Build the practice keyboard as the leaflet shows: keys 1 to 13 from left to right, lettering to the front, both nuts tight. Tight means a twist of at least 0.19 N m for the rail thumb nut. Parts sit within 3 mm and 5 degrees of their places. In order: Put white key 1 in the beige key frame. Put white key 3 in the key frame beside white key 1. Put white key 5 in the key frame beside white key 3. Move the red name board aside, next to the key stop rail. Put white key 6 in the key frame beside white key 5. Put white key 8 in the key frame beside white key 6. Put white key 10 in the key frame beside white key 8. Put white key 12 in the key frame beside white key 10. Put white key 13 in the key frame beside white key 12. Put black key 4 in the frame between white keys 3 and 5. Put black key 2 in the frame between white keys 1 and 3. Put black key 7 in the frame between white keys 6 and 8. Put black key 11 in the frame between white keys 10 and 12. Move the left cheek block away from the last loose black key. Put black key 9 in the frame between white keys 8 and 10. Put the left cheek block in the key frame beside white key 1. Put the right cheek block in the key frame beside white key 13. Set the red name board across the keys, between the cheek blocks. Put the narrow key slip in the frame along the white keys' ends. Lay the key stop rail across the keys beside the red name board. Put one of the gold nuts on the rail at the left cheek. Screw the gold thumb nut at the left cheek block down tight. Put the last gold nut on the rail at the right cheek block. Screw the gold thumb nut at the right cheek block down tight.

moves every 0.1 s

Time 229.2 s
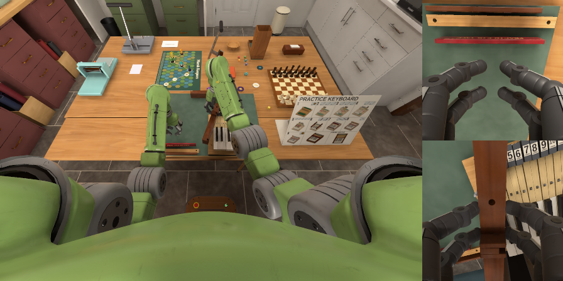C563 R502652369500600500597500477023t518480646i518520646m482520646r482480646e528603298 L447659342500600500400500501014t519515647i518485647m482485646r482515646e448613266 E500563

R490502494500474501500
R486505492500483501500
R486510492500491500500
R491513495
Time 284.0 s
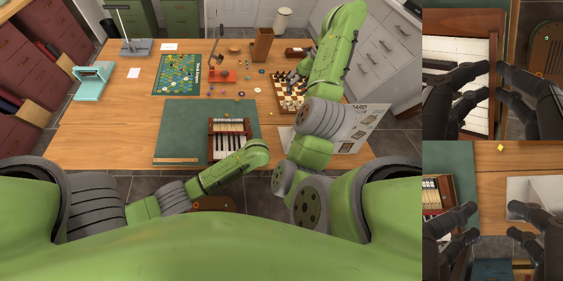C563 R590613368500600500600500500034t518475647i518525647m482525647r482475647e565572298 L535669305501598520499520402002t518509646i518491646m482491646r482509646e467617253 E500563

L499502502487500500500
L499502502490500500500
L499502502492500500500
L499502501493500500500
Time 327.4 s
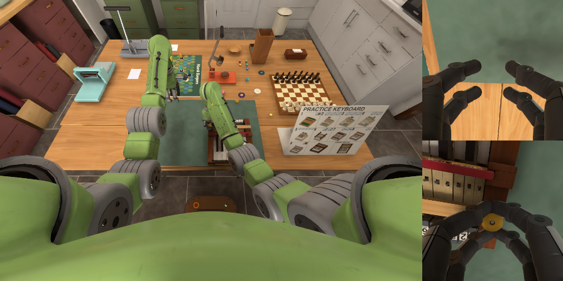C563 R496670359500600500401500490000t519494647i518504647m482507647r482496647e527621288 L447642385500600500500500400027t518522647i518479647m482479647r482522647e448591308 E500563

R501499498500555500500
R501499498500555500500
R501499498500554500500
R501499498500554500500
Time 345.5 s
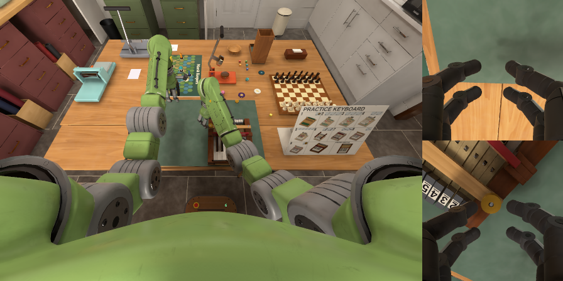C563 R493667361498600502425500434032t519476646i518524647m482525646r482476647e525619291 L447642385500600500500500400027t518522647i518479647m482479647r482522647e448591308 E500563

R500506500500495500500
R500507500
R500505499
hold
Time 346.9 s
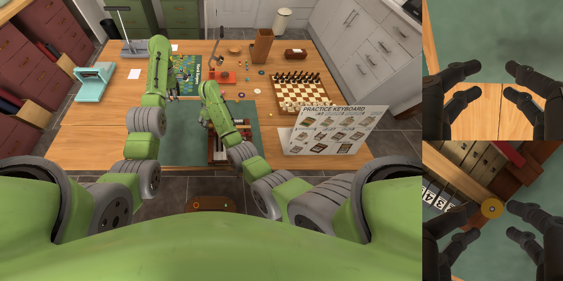C563 R493670362498600502424500435032t519476646i518524647m482525646r482476647e525620290 L447642385500600500500500400027t518522647i518479647m482479647r482522647e448591308 E500563

Rt500504500i500495500
Rt500504500i500495500m500495500r500506500
Rt500504500i500495500m500496500r500506500
Rt500504500i500499500m500495500r500506500
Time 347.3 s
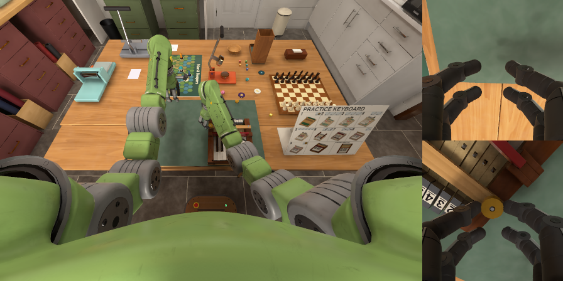C563 R493670362498600502424500435022t519481647i518519647m482518646r482484647e525620290 L447642385500600500500500400027t518522647i518479647m482479647r482522647e448591308 E500563

Rt500499500m500495500r500506500
Ri500500499m500495500r500506499
Rm500495500r500506499
Rm500495500r500506500
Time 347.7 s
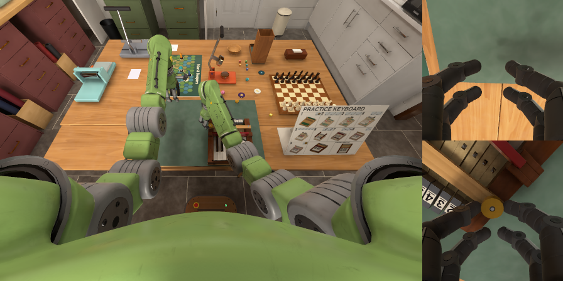C563 R493670362498600502424500435023t519480647i518520647m482513646r482491646e525620290 L447642385500600500500500400027t518522647i518479647m482479647r482522647e448591308 E500563

Rm500495500
Rm500495500r500504500
Rm500495500
Rt500501500m500499500
Rt500510496i500486495m500487493r500514493
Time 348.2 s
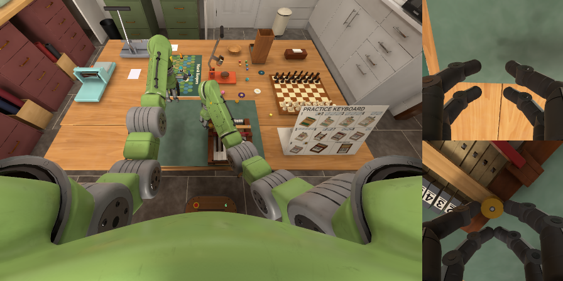C563 R493670362498600502424500435021t519481646i518519646m482508647r482495647e525620290 L447642385500600500500500400027t518522647i518479647m482479647r482522647e448591308 E500563

Rt500518493i500474489m500476486r500526485
Rt500523489i500467483m500469479r500532478
hold
Rt500522489i500468483m500469480r500531478
Rt500522490r500531479
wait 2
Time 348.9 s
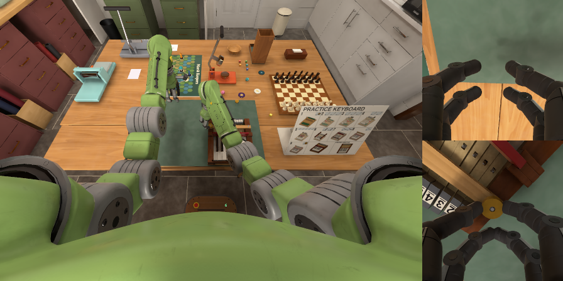C563 R493670362498600502424500434018t518483646i518517646m482506645r482497646e525620290 L447642385500600500500500400027t518522647i518479647m482479647r482522647e448591308 E500563

R501498499500504500500
R502498500500512500500
R503499500500518500500
R504499500500521500500
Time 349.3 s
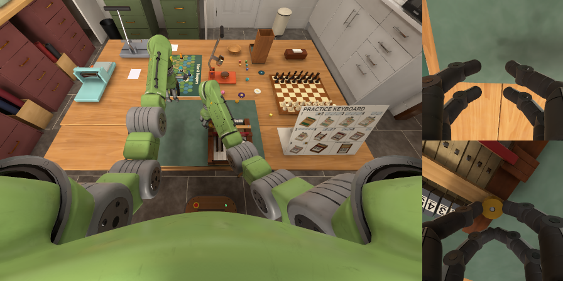C564 R494670362498600502416500446018t518483646i518517646m482506645r482497646e526620290 L447642385500600500500500400027t518522647i518479647m482479647r482522647e448591308 E500563

R504498500500521500500
R503498500500520500500
R503499500500520500500
R504498500500521500500
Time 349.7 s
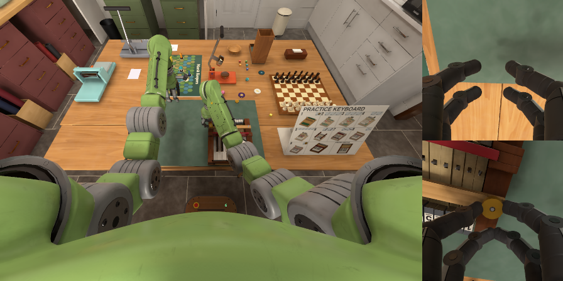C563 R495671363499600503403500477018t518483646i518517646m482506645r482497646e526621290 L447642385500600500500500400027t518522647i518479647m482479647r482522647e448591308 E500563

R504498500500521500500
R504499499500520500500
R504499499500520500500
R504498499500521500500
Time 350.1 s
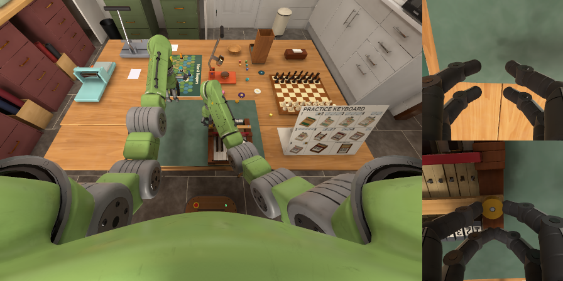C563 R496671363500600503400500502018t518483646i518517646m482506645r482497646e526621290 L447642385500600500500500400027t518522647i518479647m482479647r482522647e448591308 E500563

R504498499500521500500
R504499499500520500500
R504499498500520500500
R504498498500521500500
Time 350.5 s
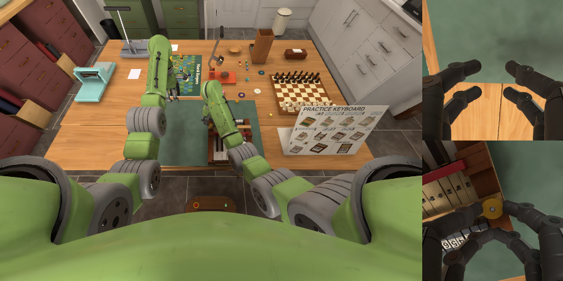C563 R498670363501600503406500535018t518483646i518517646m482506645r482497646e526622290 L447642385500600500500500400027t518522647i518479647m482479647r482522647e448591308 E500563

R504498498500521500500
R504499498500521500500
R504499498500516500500
R503498498500509500500
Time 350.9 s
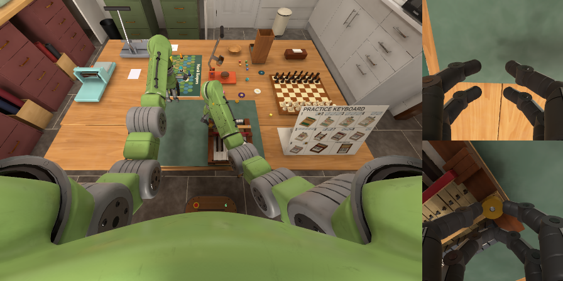C563 R499670362501600503418500557018t517483646i518517646m482506645r482497646e527623290 L447642385500600500500500400027t518522647i518479647m482479647r482522647e448591308 E500563

hold
hold
R502499500500501500500i499467483
R502499499500507500500i499467483
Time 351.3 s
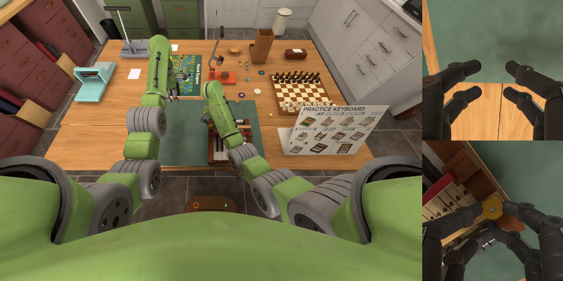C563 R499671362502600502419500559019t517483646i518517646m482506645r482497646e527623290 L447642385500600500500500400027t518522647i518479647m482479647r482522647e448591308 E500563

R503498498500514500500i498468483
R504499498500518500500i498468483
R505499499500518500500i498468483
R506499500500518500500i498468483
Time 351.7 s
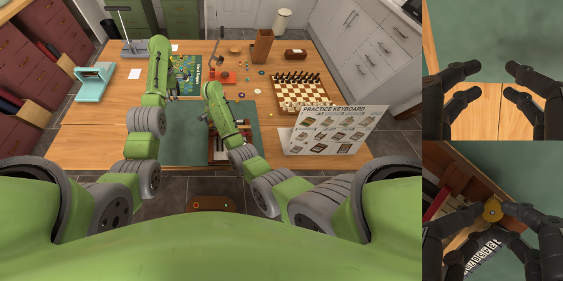C563 R499671361502600501436500576016t518484646i518517646m482506645r482497646e527623290 L448642385500600500500500400027t518522647i518479647m482479647r482522647e448591309 E500563

R506499500501518500500i498468483
R507498500501518499500i498468483
R502499499500499500500i498469483
Ri498468483
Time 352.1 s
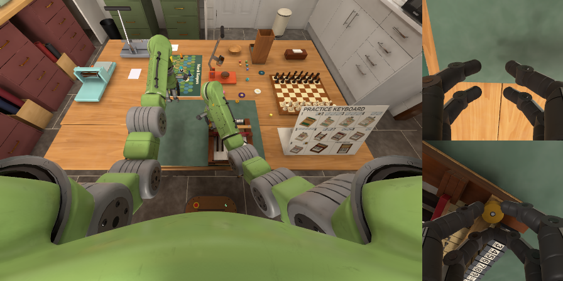C563 R499671360502600501443500582015t518484646i518516646m482506645r482497646e528624290 L448642385500600500500500400027t518522647i518479647m482479647r482522647e448590309 E500563

Ri498468483
R503499500i498469483
Ri498469483
Ri498469483
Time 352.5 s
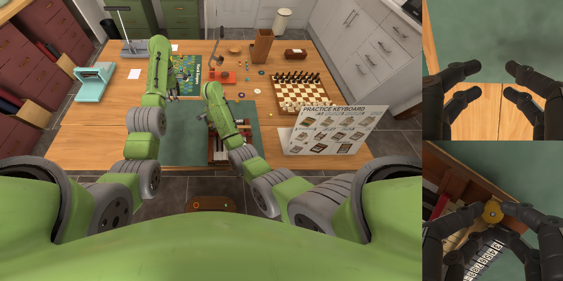C563 R499671360502600501442500582016t518484646i518516646m482506645r482497646e527624290 L448642385500600500500500400027t518522647i518479647m482479647r482522647e448591308 E500563

R501499499i498469483
Ri498469483
Ri498469484
Ri498469484
R501499499i498469484
Ri498469484
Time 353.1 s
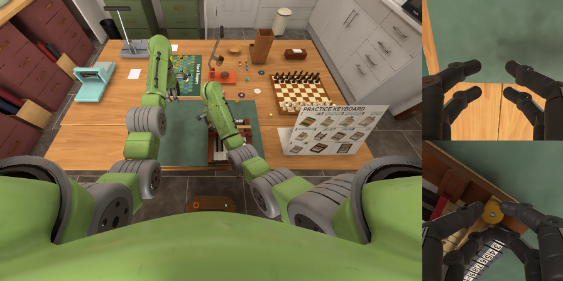C563 R498671360502600501442500582015t518484646i518515645m482506645r482497646e527624289 L447642385500600500500500400027t518522647i518479647m482479647r482522647e448591308 E500563

Rm500470481
Ri500470484m500471481r500530479
Rm500472481r500529479
Ri500473485m500471480r500530479
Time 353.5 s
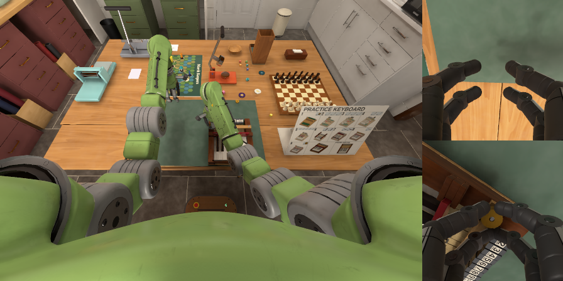C563 R498671360502600501443500582003t519490643i518510644m482506645r482497645e527624290 L448642385500600500500500400027t518522647i518479647m482479647r482522647e449591309 E500563

Rt499515493r500529479
Ri500475486m500472480r500528479
Rt500508496i500485493m500486491r500514490
Rt500501500i500498500m500504500r500497500
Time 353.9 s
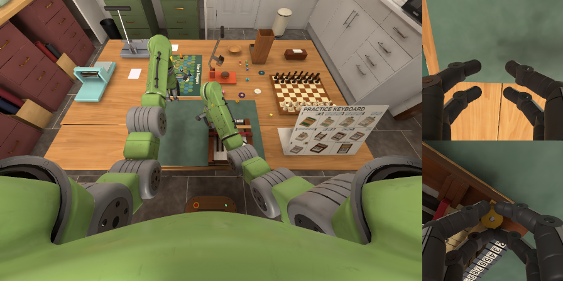C563 R498671360501600501443500582004t520490644i518510644m482507644r482496644e527624289 L448642385500600500500500400027t518522647i518479647m482479647r482522647e449590309 E500563

Rt500499500i500501500m500507501r500493501
Rt499499499m500507501r500493501
Rt499498499i500500499
Rt499498499i500500499
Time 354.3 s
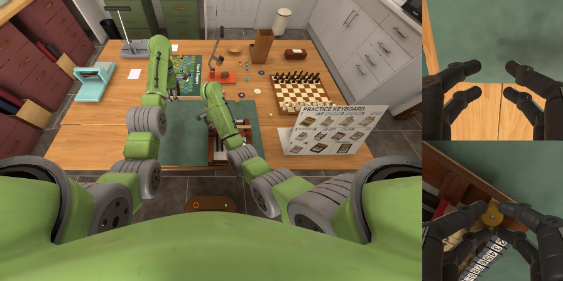C563 R498670360501600501443500582011t520487644i518514645m482513645r482490645e527624290 L448642385500600500500500400027t518522647i518479647m482479647r482522647e448591309 E500563

Rt499490501i500508500m500511501r500490501
Rt499485502i500512501m500512501r500484501
Rt499484502i500514501r500486501
Rt499493501i500509501
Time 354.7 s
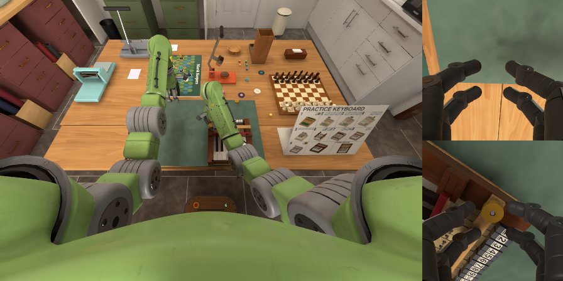C563 R498671360502600501443500582035t519473646i518524646m482524646r482477646e527624289 L447642385500600500500500400027t518522647i518479647m482479647r482522647e448591308 E500563

Rt500501501i500501501r500497500
Rt500505501i500497501
hold
Rt500502500m500499500
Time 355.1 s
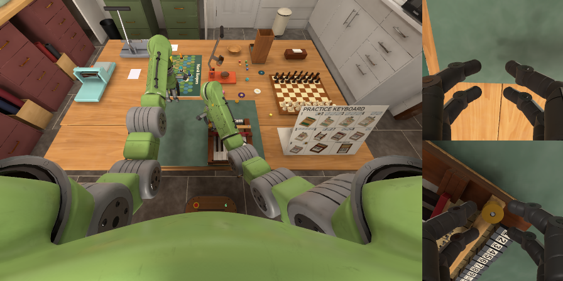C563 R498671360502600501443500582035t518475647i518526647m482526646r482474647e527624289 L447642385500600500500500400027t518522647i518479647m482479647r482522647e448591308 E500563

Rr500501500
R500499499500495500500
R500499500500486500500
R499499501501474500500
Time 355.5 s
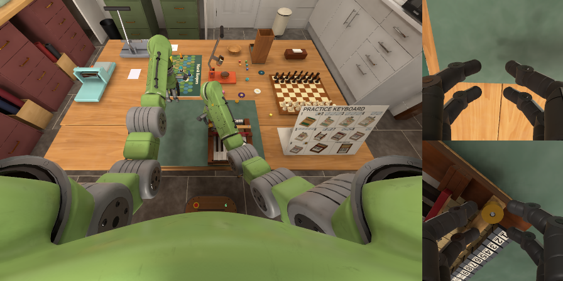C563 R498670360502600501432500573033t518475647i518525647m482525646r482475647e527623289 L447642385500600500500500400027t518522647i518479647m482479647r482522647e448591308 E500563

R498498501501462500500
R496498500500453500500
R495498500500447500500
R494498501500445500500
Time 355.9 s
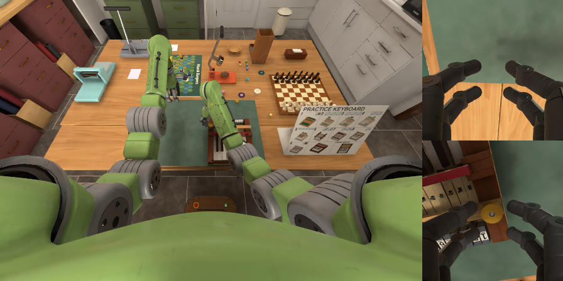C563 R496670361500600502401500513033t518475647i518525647m482525646r482475647e526622290 L447642385500600500500500400027t518522647i518479647m482479647r482522647e448591308 E500563

R494498501500445500500
R495498501500448500500
R496498500500455500500
R497498499501464500500
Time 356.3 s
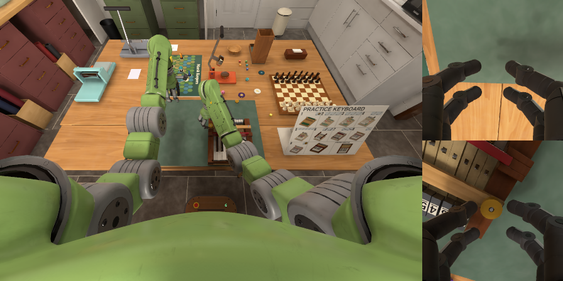C563 R494670362499600502416500445033t518475647i518525647m482525646r482475647e525620291 L447642385500600500500500400027t518522647i518479647m482479647r482522647e448591308 E500563

R498498499501473500500
R499499499500482500500
hold
hold
